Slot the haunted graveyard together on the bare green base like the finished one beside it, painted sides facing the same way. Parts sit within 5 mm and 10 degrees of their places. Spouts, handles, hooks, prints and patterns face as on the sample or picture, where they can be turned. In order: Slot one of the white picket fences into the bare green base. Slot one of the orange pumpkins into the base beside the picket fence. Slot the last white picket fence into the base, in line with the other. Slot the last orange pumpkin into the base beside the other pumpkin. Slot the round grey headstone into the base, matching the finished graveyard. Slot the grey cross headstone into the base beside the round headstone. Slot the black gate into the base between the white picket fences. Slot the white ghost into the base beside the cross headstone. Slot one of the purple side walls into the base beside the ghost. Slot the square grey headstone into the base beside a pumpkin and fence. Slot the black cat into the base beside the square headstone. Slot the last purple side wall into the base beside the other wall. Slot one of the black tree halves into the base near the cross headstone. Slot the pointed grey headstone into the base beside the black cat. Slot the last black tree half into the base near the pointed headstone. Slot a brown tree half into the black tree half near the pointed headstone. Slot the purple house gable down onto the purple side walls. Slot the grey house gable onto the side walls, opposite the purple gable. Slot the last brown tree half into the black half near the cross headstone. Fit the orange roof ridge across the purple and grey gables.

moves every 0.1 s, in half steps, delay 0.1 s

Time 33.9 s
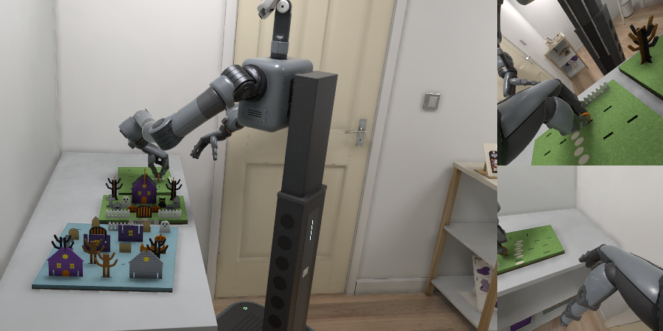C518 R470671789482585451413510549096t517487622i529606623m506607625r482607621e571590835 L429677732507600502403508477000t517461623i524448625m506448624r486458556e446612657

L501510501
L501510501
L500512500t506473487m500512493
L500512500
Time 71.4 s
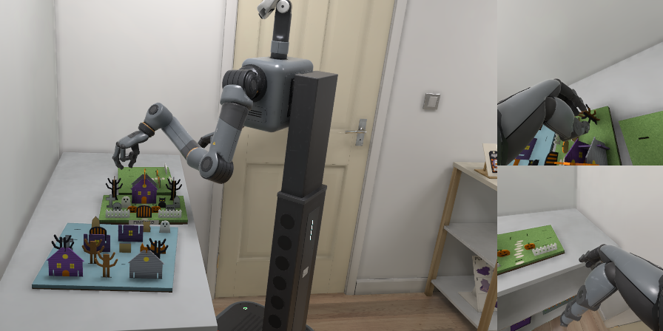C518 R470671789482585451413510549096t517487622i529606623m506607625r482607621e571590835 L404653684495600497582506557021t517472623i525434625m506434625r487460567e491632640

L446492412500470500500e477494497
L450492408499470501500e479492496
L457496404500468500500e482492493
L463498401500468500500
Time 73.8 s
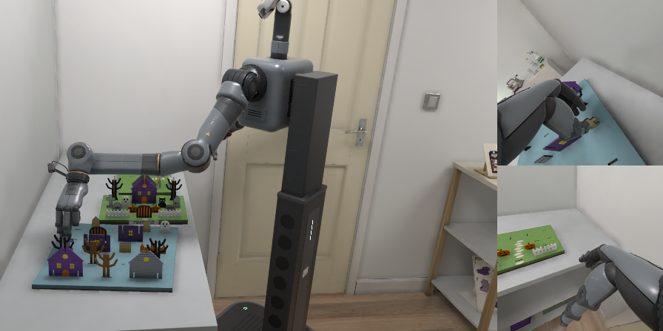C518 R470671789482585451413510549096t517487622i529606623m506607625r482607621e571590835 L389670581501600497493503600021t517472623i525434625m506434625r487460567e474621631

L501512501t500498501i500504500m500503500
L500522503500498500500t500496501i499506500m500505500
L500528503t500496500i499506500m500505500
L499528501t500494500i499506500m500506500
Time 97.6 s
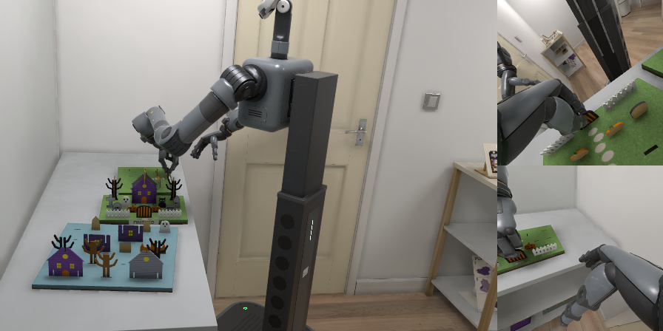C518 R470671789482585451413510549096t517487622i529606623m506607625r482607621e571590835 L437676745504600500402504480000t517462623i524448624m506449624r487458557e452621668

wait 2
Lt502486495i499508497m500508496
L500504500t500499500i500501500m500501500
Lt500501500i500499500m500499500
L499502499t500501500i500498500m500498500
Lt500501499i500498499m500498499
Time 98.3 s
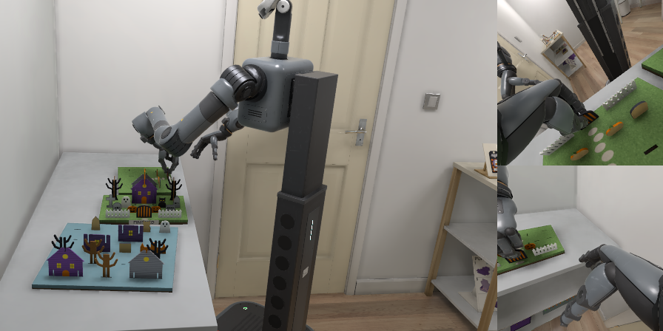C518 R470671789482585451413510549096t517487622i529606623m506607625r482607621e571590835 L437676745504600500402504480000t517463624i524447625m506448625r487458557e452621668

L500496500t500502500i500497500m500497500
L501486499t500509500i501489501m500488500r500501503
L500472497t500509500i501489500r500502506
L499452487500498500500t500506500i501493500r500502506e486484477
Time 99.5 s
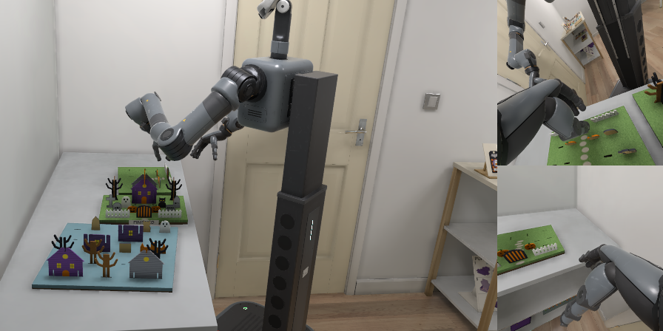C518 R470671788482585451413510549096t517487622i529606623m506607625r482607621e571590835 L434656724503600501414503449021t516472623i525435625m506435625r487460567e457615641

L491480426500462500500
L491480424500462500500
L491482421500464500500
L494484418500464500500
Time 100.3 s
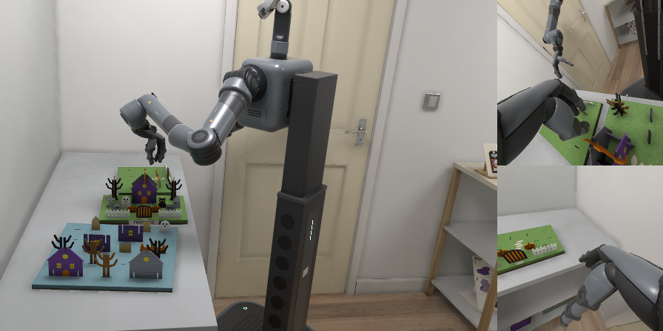C518 R470671789482585451413511549096t517487622i529606623m506607625r482607621e571590835 L432648690502600503457504410021t516472623i525435625m506435625r487460567e485607612

L520506392499464499500
L527510394499468499500
L531514398499472499500e603502504
L535520400499474499500
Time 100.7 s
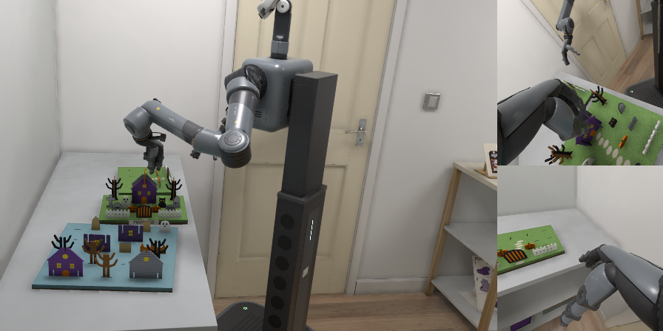C518 R470671789482585451413510549096t517487622i529606623m506607625r482607621e571590835 L436649667501600504482504402021t516472623i525435625m506435625r487460567e508605607

L539526401499476499500
L541530402499480501500
L542534404500484500500
L539540407499486499500
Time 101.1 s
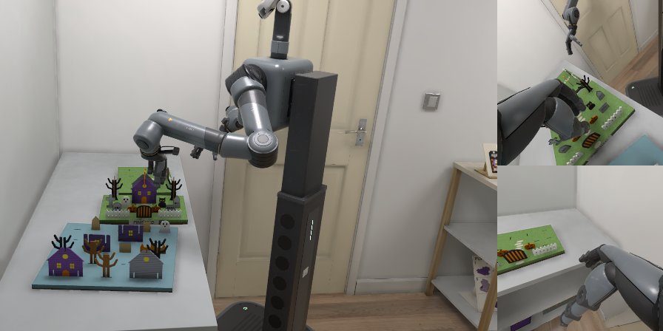C518 R470671789482585451413510549096t517487622i529606623m506607625r482607621e571590835 L444654645500600504500504400021t516472623i525435625m506435625r487460567e528604611

L537546412499490499500e537506520
L531554429499494499500e521514518
L523558449
L511548472
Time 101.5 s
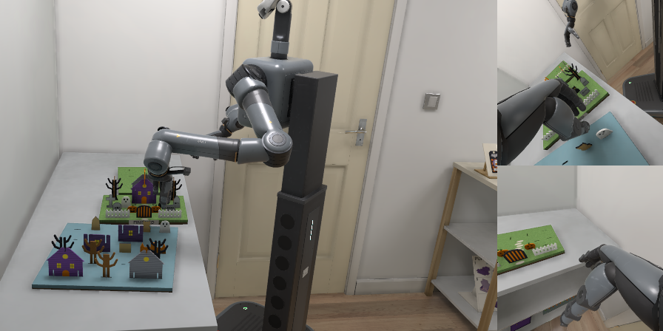C518 R470671789482585451413510549096t517487622i529606623m506607625r482607621e571590835 L453664626500600504509504400021t516472623i525435625m506435625r487460567e536604614

L503534492
L500516500
hold
L500500500
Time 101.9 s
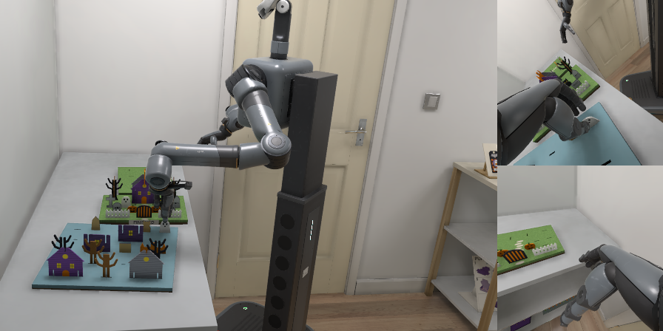C518 R470671789482585451413510549096t517487622i529606623m506607625r482607621e571590835 L454671623501600503509503400021t516472623i525435625m506435625r487460567e535606615

hold
L500502500t500498500i500503500m500503500
L499510501t500496500i500505500m500505500
L499518501t500496500i500505500m500505500
L500524500500500503500t500496500i500505500m500505500
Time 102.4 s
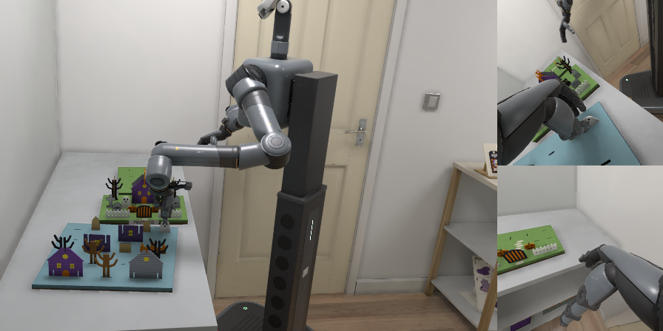C518 R470671789482585451413510549096t517487622i529606623m506607625r482607621e571590835 L454672623501600503509503400016t517470623i525437625m506437625r487460567e535606615

L500524500t500496500i499505500m500505500
L500518500t500496500i499505500m500505500
L500510500t500496500i499506500m500506500
L500504500t500496500i499505500m500506500
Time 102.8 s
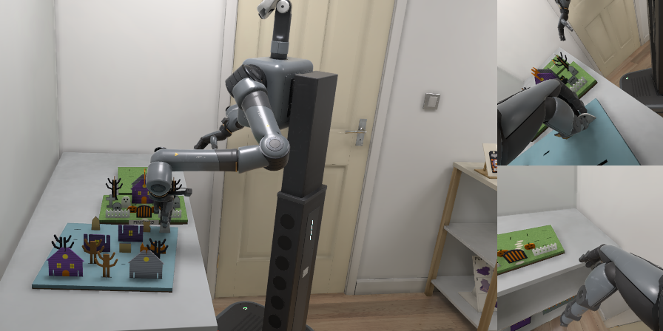C518 R470671789482585451413510549096t517487622i529606623m506607625r482607621e571590835 L454677623500600503508503400005t517465623i524443625m506443625r487460567e535608616

Lt500496500
Lt501495498i500504498m500502498
Lt502484494i499509496m500507495r500500498
L500502500t504474488i499513494m500512493r500500497
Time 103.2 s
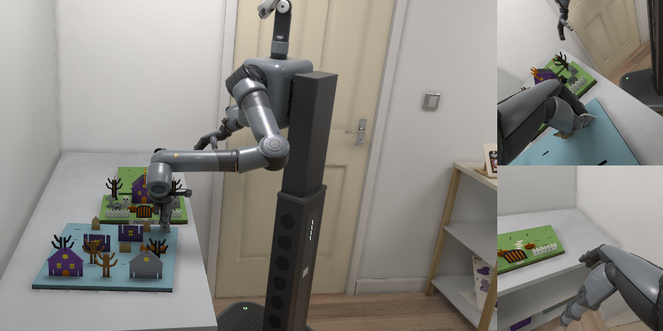C518 R470671789482585451413510549096t517487622i529606623m506607625r482607621e571590835 L454677623500600503508503400000t517464624i524447625m506447625r487460567e535608616

Lt504472487i499514493m500513493
Li499515493r500500497
Lr500500497
L500498500r500500497
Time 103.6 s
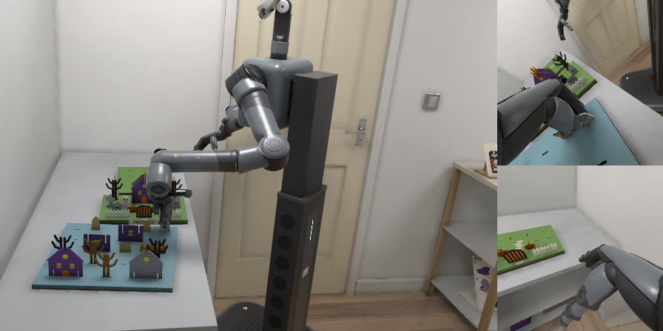C518 R470671789482585451413510549096t517487622i529606623m506607625r482607621e571590835 L454678623500600503508503400000t517461623i524447624m506448624r487460563e535608616

L500488500r500500497
L499472499
L489452506r500499497
L475436517500496500500
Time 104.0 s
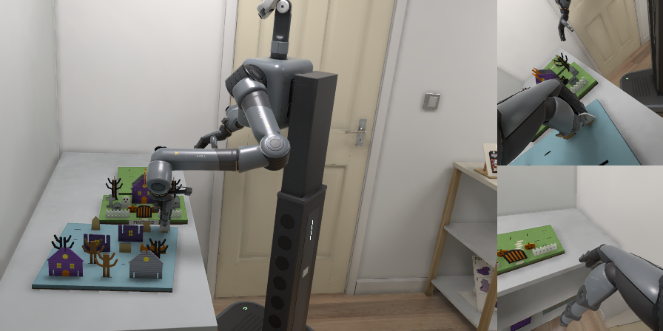C518 R470671789482585451413510549096t517487622i529606623m506607625r482607621e571590835 L454675623500600503509503400000t517461623i524447624m506448624r487460560e535607616

L452432528500486500500
L431436538501474499500r500499499
L419444547501468499500
L415452548501464501500
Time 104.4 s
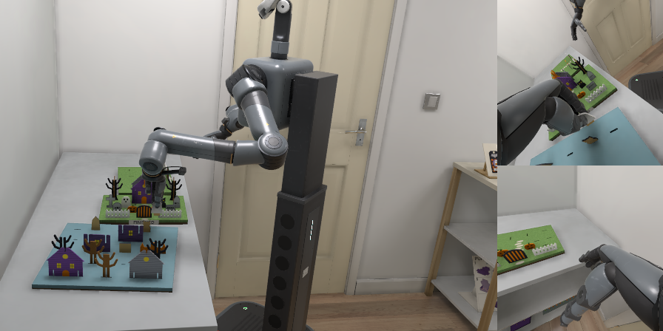C518 R470671789482585451413510549096t517487622i529606623m506607625r482607621e571590835 L444661628500600503519503402000t517461623i524447624m506448624r487459557e531607614

L415458548500462503500
L417460550501462501500
L415462551501462501500
L415464551500460503500
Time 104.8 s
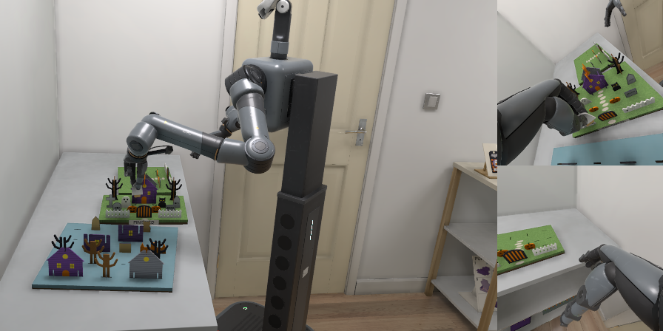C518 R470671789482585451413510549096t517487622i529606623m506607625r482607621e571590835 L425651639499600503545504411000t517461623i524447624m506448624r487458557e522610613

L417466552500460503500
L421466557501462501500
L429472568501462501500
L444482579499462501500
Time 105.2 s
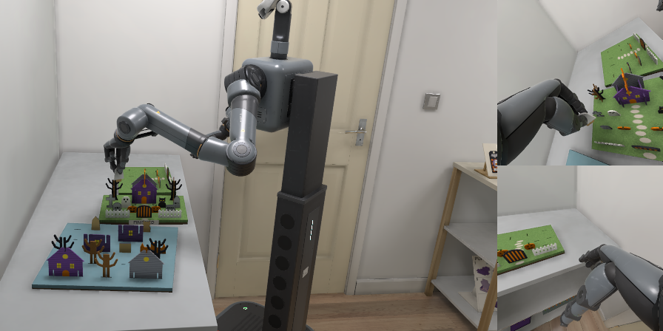C518 R470671789482585451413510549096t517487622i529606623m506607625r482607621e571590835 L407644650498600503569504427000t517461623i524447624m506448624r487458557e508614614

L466494591499462501500
L487506595500462503500e473538541
L509516596500460503500e490546550
L523524596501460501500e500546554
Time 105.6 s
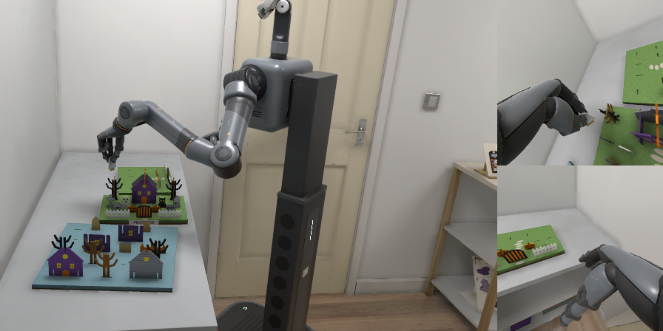C518 R470671789483585451414510549096t517487622i529606623m506607625r482607621e571590835 L399642669497600502586504449000t517461623i524447624m506448624r487458557e498620619

L533528595501462501500
L537532590499462501500
L540534588499462501500
L541532589501462501500
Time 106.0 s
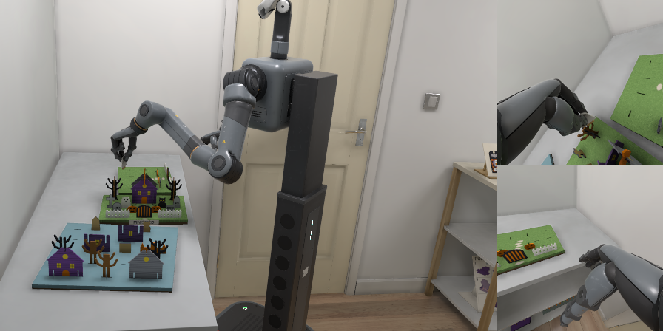C518 R470671789482585451413510549096t517487622i529606623m506607625r482607621e571590835 L405648689496600501597504477000t517461623i524447624m506448624r487458557e498629632

L540534590501462501500
L538538589500462500500
L537546588500464500500
L537556582500468500500
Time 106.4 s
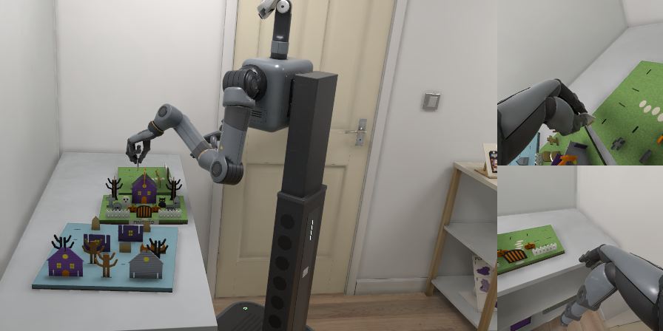C518 R470671789482585451413510549096t517487622i529606623m506607625r482607621e571590835 L413655709495600500600505505000t517461623i524447624m506448624r487458557e499637649

L528562565500480500500e499508541
L518562544500490500500e480500506
L510552521e483498492
L503536506
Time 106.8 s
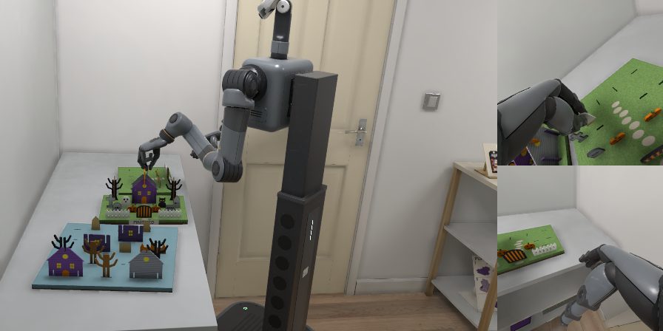C518 R470671789482585451413510549096t517487622i529606623m506607625r482607621e571590835 L419666723495600499598505521000t517461623i524447624m506448624r487458557e498639658

L500516500
L501504499
hold
hold
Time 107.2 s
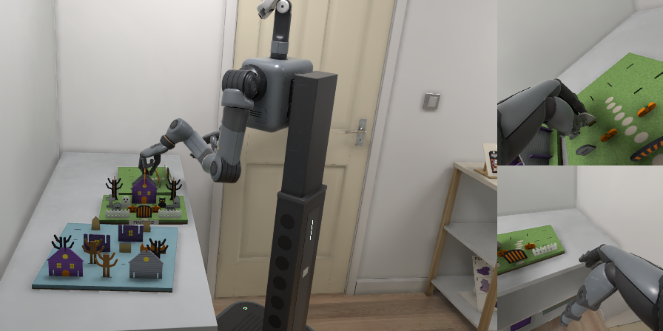C518 R470671789482585451413510549096t517487622i529606623m506607625r482607621e571590835 L420673725495600499597505522000t517461623i524447624m506448624r487458557e498639658

L499500499
L499504499
L499506499
L499506499
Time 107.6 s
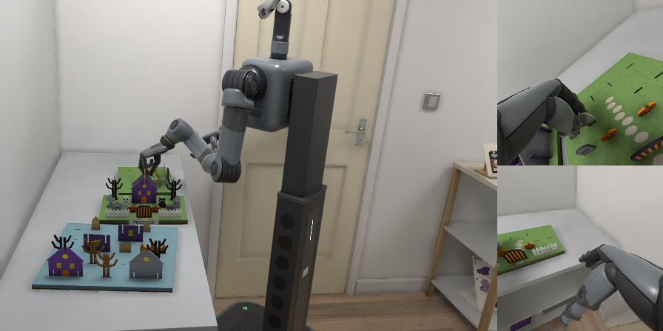C518 R470671789482585451413510549096t517487622i529606623m506607625r482607621e571590835 L420673724496600499597505522000t517461623i524447624m506448624r487458557e498639657

L499508499
L500510500
L500510500
L500512500
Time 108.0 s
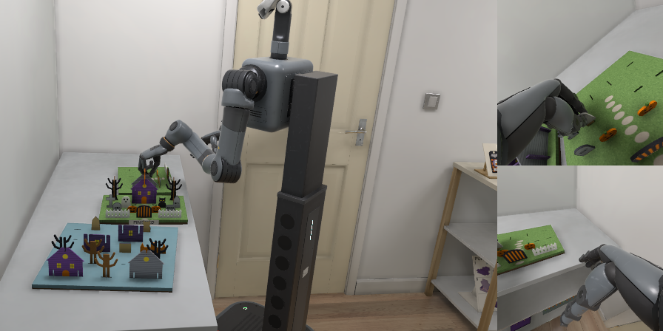C518 R470671789482585451413510549096t517487622i529606623m506607625r482607621e571590835 L420675724495600499597505522000t517461623i524447624m506448624r487458557e498639657

L500514500
L500514500
L501514499
hold
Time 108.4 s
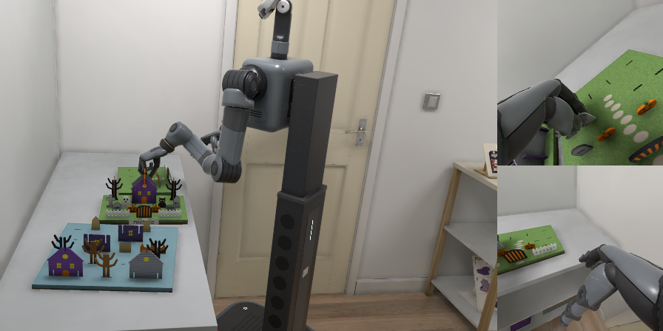C518 R470671789482585451413510549096t517487622i529606623m506607625r482607621e571590835 L420677724495600499597505522000t517461623i524447624m506448624r487458557e498639657

hold
L500506500t502480492i499512495m500509495r500499499
L500504500t501493498i500504499m500503499r500499500
Lt500501500i500499500m500499500r500501500
L500502500t500501500i500499500m500499500r500501501
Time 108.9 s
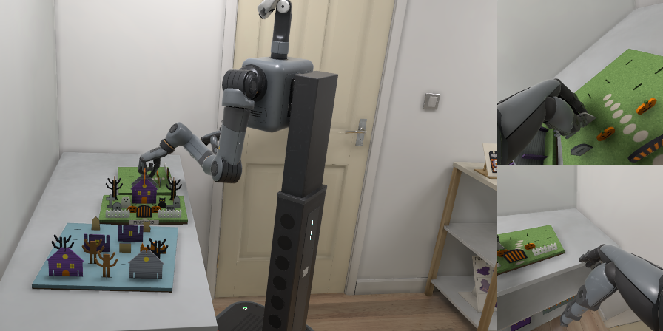C518 R470671789482585451413510549096t517487622i529606623m506607625r482607621e571590835 L420677724495600499597505522000t516462623i524447625m506447624r486457557e498639657

Lt500502500i500498500m500498500
L500498500t500502500i500498500m500498500
L501488499t500505500i501491501m500493500r500500501
L500474497t500509500i501490500m500489500r500501505
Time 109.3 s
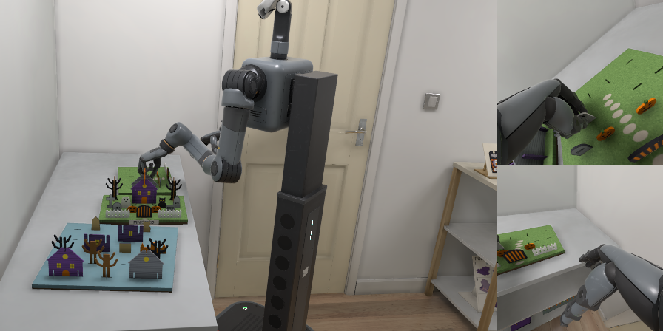C518 R470671789482585451413510549096t517487622i529606623m506607625r482607621e571590835 L420677724496600499597505522003t516464623i524444625m506445624r487458557e498639657

L499452493t500507500m500491500r500502506
L496432484500498500500r500501506e492498497
L491426460500492500500r500500504e493496490
L484430434500486500500r500500503e497496486
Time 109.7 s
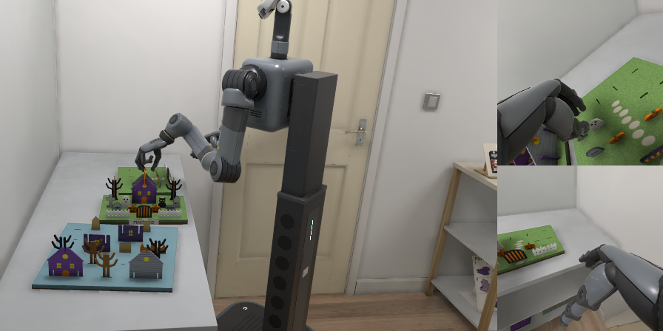C518 R470671789482585451413510549096t517487622i529606623m506607625r482607621e571590835 L419665722495600499597505523020t516472623i525435625m506435624r487460564e498639657

L480442415501478499500e503498483
L476454405501472499500e504496484
L474464401499468499500e503496486
L476472400499468499500
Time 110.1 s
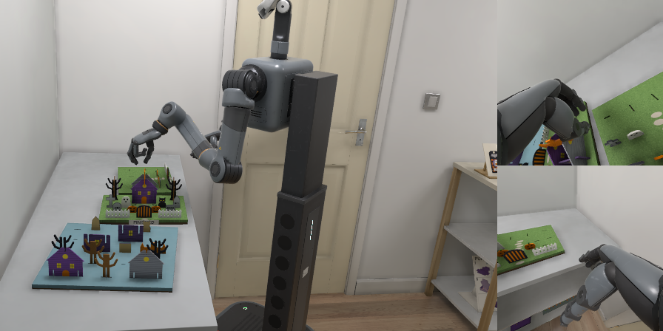C518 R470671789482585451413510549096t517487622i529606623m506607625r482607621e571590835 L415653703496600499592504540021t516472623i525435625m506435624r487460566e498638653

L477478398499468499500
L476482397500468500500
L477486395499466501500
L481488394497466500500e497496483
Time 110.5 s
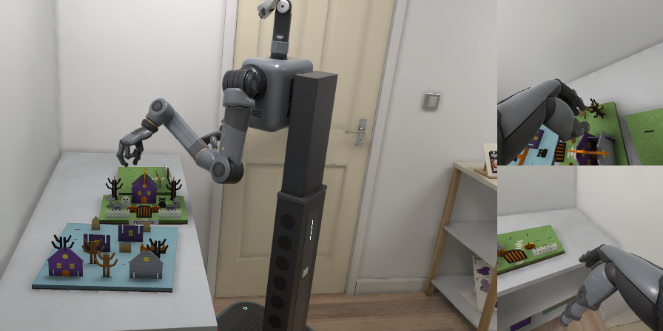C518 R470671789482585451413510549096t517487622i529606623m506607625r482607621e571590835 L410649680497600499579503561021t516472623i525435625m506435624r487460566e499637651

L484490394499466499500e496494482
L484494394500468500500e496494484
L487498394500468500500e497496486
L491500393500466500500e497496486
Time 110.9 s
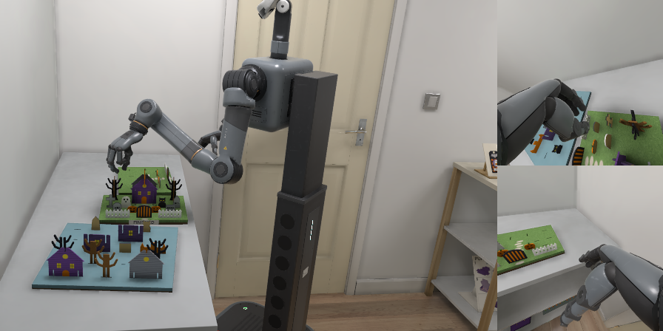C518 R470671789482585451413510549096t517487622i529606623m506607625r482607621e571590835 L406647657499600498562502579021t516472623i525435625m506435624r487460566e499636648

L496502391500466500500
L498506391497466500500
L501510394497468500500
L504514394500468500500
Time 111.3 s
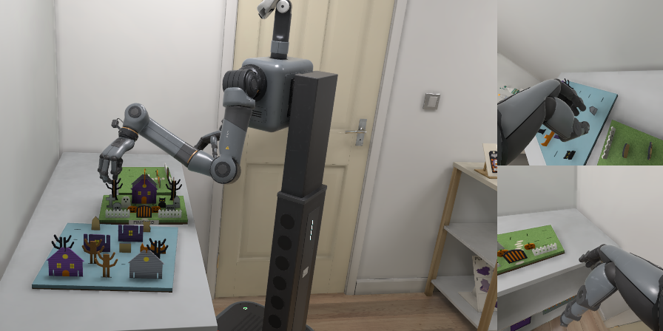C518 R470671789482585451413510549096t517487622i529606623m506607625r482607621e571590835 L406648633499600498540502592021t516472623i525435625m506435624r487460566e498635645

L507516394500468500500e493492482
L507518394500468500500e490490479
L508520395500468500500e487490482
L507524397499468501500e484490484
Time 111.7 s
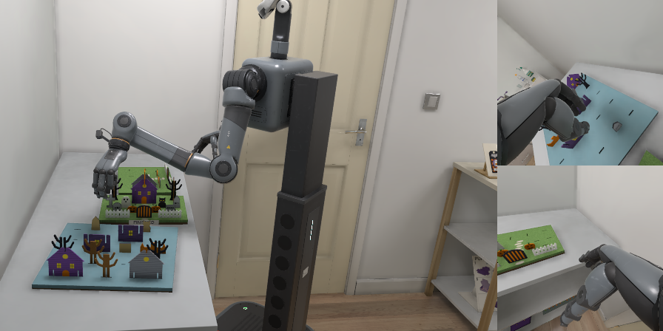C518 R470671789482585451413510549096t517487622i529606623m506607625r482607621e571590835 L407652610500600499516501599021t516472623i525435625m506435624r487460566e497634641

L507532400499468501500e483490483
L507540405500472500500
L506550424499482499500
L504554445497492500500
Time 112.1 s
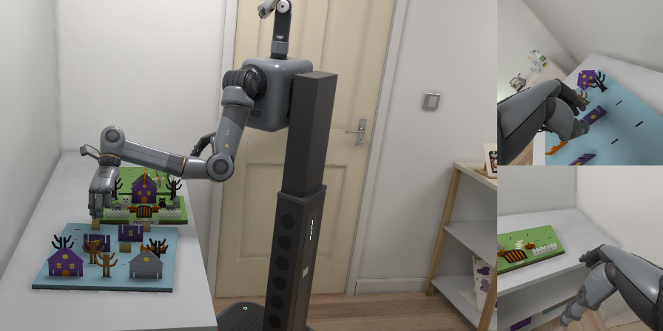C518 R470671789482585451413510549096t517487622i529606623m506607625r482607621e571590835 L409660589501600499494501600021t516472623i525435625m506435624r487460566e493632638

L503546472
L501532490499500501500
L500516500
hold
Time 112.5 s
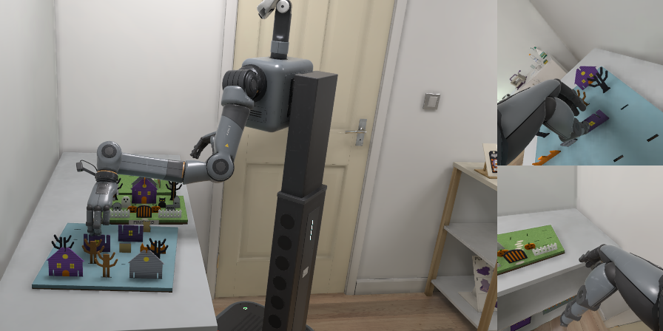C518 R470671789482585451413510549096t517487622i529606623m506607625r482607621e571590835 L410668583501600498492502600021t516472623i525435625m506435624r487460566e493631637

L500500500500500500500
hold
L500502500t501499501i500504500m500503500
L500510503t501496501i499506500m500505500
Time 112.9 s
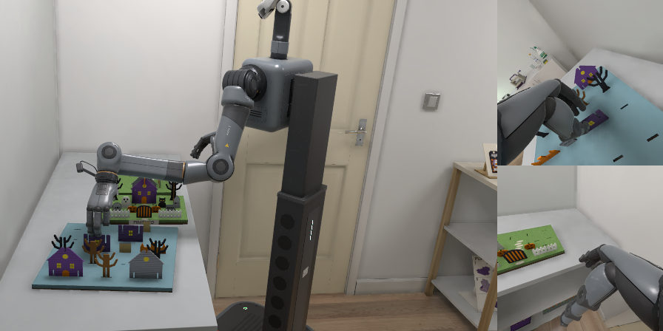C518 R470671789482585451413510549096t517487622i529606623m506607625r482607621e571590835 L410669583501600498492502600021t516472623i525435625m506435624r487460566e493631637

L500518503500502500500i499506499m500505500
L500522500t500495500i499506500m500505500
L500524500t500494500i499506500m500505500
L500518500t500495500m500505500
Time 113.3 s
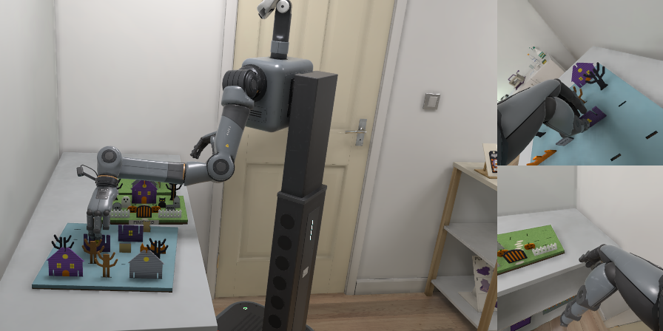C518 R470671789482585451413510549096t517487622i529606623m506607625r482607621e571590835 L410673583501600498493502600009t517467624i524442625m506441625r487460566e493632638

L500510500t500495500i499506500m500505500
Lt500494500m500505500
L500502500t500497500i500502499m500502500
Lt501489496i499507497m500504498r500500499
